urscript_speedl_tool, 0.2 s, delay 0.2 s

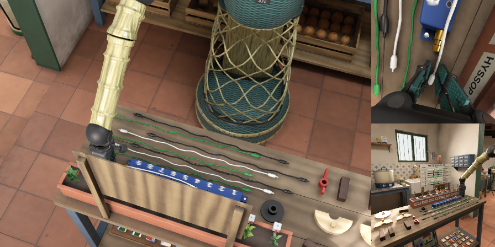R -298 1487 735, -4 100 1, -33 0 -95, 20. Base. Camera 2308, 0 85 52, 100 0 0

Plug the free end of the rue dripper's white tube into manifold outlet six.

speedl(in_tool([0.001, 0.002, 0.003, 0.00, 0.00, 0.00]), a=5)
rq_move(209)
set_base([0.000, 0.000, 0.00])
